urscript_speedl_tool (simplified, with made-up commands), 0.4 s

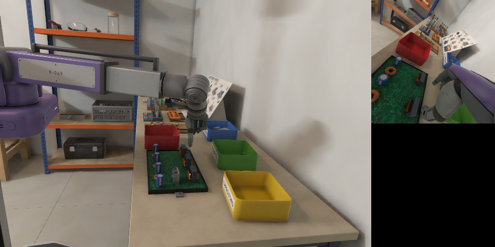R 39 305 833, 1 100 1, 10 -1 100, 33, tips 15 12 122, 15 83 123, 7 36 87, -9 32 79, -19 32 71. Base. Camera 417, 2 28 96, 100 -6 0

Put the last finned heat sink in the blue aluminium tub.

speedl(in_tool([0.063, -0.228, 0.019, -0.01, 0.00, -0.46]), a=5)
rq_move(163)
set_thumb([0.000, 0.000, 0.000])
set_index([0.000, 0.000, 0.000])
set_middle([0.000, 0.000, 0.000])
set_ring([0.000, 0.000, 0.000])
set_little([0.000, 0.000, 0.000])
set_base([0.000, 0.000, 0.000])
